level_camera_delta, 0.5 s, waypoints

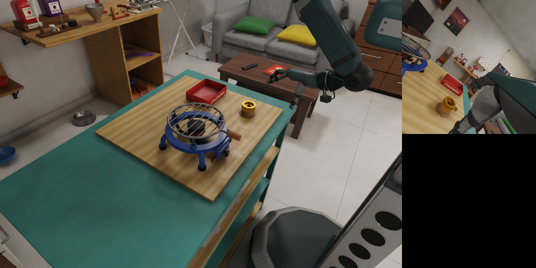R 290 447 752, -36 88 31, -61 -47 64, 96, tips 15 -12 123, 21 106 124, 4 106 125. Camera 605, 1 65 76, 100 -2 0

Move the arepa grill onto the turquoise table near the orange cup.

R500500500500500500478i495500500m501439462
